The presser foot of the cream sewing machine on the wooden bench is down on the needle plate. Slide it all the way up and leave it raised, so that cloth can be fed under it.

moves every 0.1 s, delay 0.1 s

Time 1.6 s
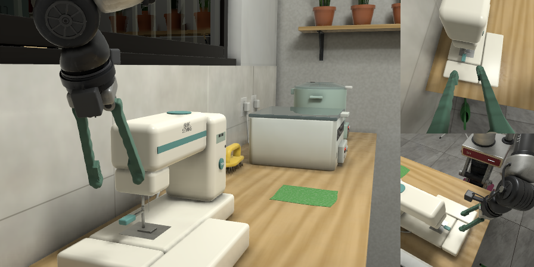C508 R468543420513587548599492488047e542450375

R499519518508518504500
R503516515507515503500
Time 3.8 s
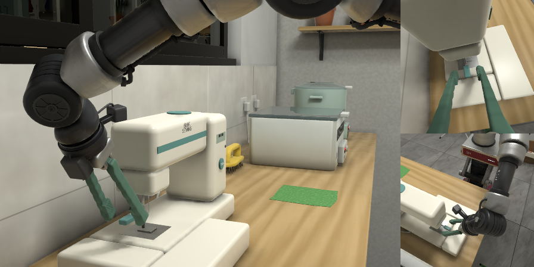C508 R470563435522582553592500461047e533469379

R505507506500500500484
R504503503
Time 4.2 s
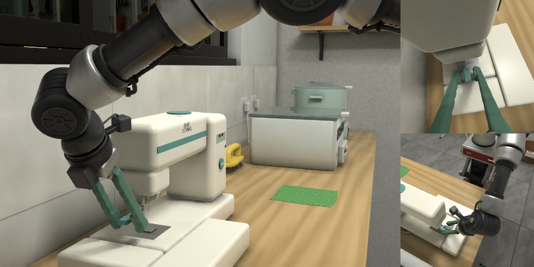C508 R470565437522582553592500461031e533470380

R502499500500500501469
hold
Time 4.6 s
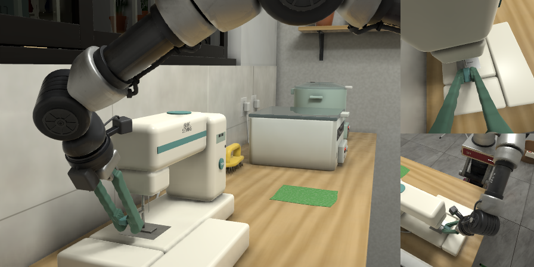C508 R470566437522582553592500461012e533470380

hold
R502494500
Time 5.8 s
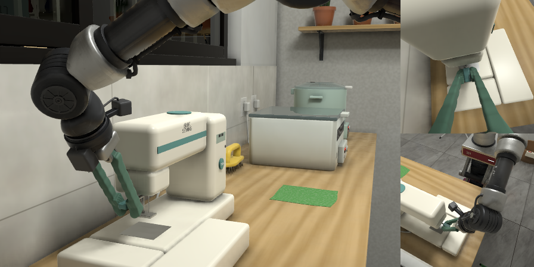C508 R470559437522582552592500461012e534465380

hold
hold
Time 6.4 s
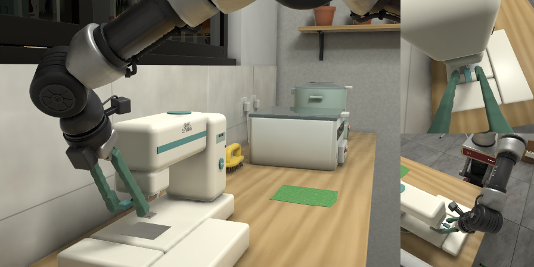C508 R470558437522582553592500461040e534465380

R501492494
R499484490500500500534
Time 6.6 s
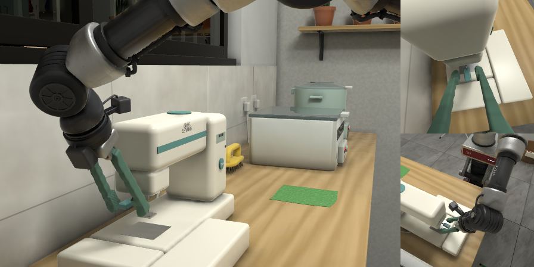C508 R470557436522582553592500461051e535465380

R498476486
R497471482500500500531
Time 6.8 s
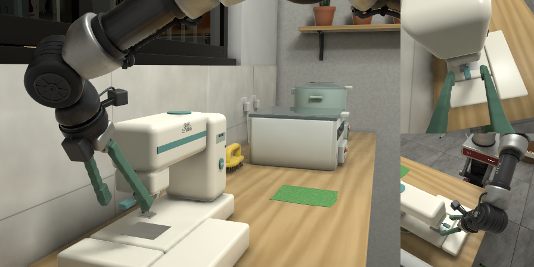C508 R469551433522582552592500461079e535463379

R497469480
R499471481
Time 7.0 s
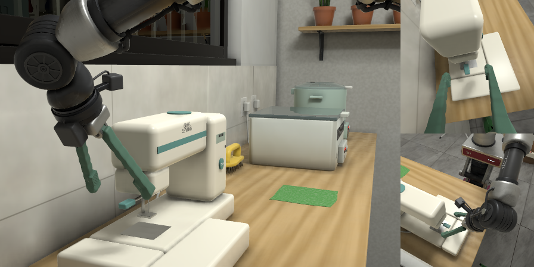C508 R468546429522582552592500461096e536461377

R502474484
R502479487
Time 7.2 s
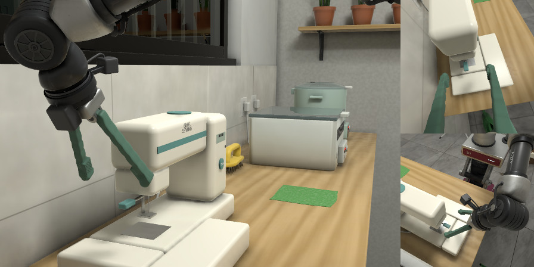C508 R467540426522582552592500461096e537458376

R503485491
R503492495
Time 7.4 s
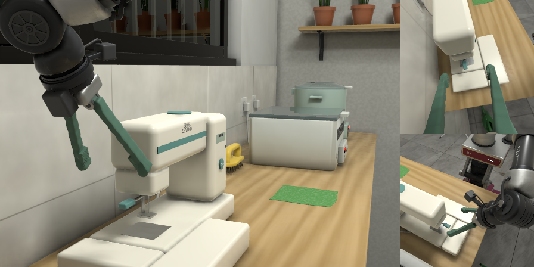C508 R467537423522582552592500461096e538457375

hold
R503499500
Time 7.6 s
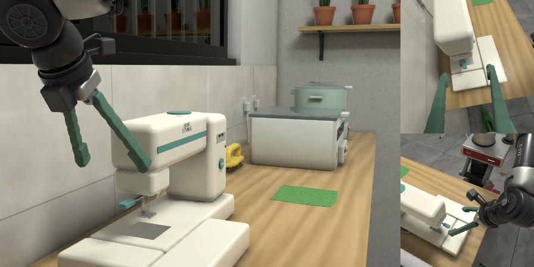C508 R467536423523582552592500461096e538457375

hold
hold
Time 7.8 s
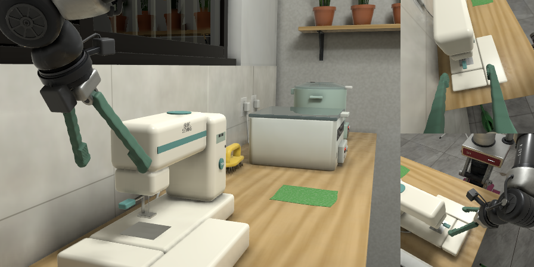C508 R467536423523582552592499461096e538457375

hold
hold
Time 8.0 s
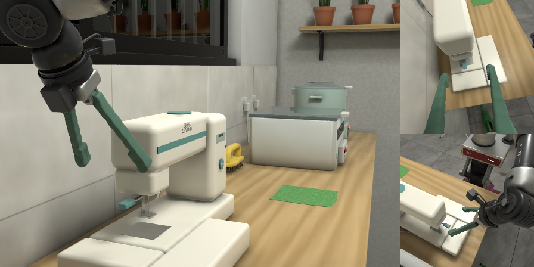C508 R467536423523582552592499461096e538457375

hold
hold
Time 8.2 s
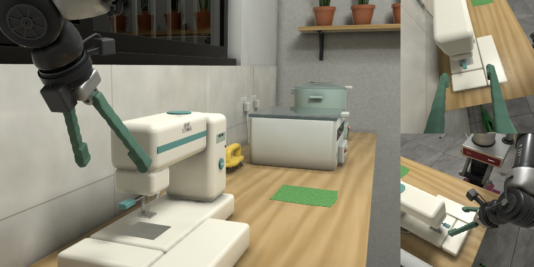C508 R467536423523582552592499461096e538457375

hold
hold
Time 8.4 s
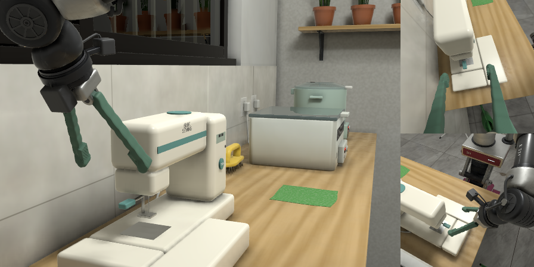C508 R467536423523582552592499461096e538457375

hold
hold
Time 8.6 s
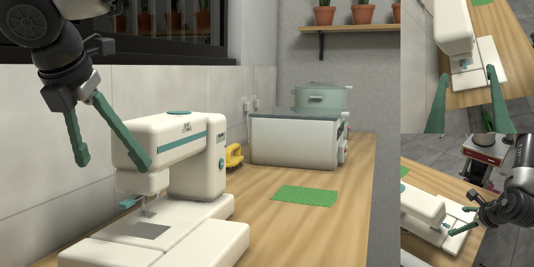C508 R467536423523582552592499461096e538457375

hold
hold
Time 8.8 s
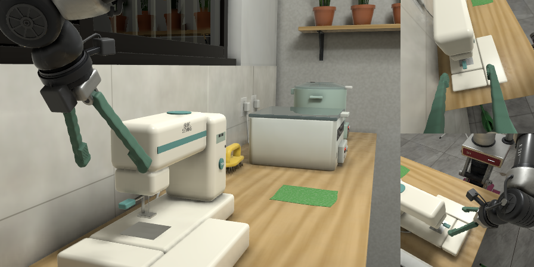C508 R467536423523582552592499461096e538457375

hold
hold
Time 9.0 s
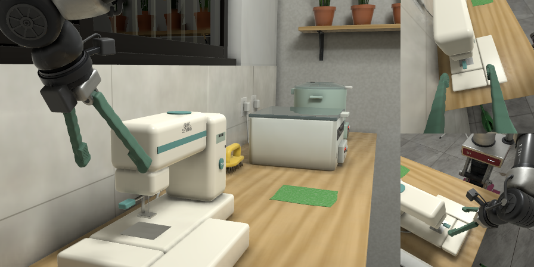C508 R467536423523582552592499461096e538457375

done
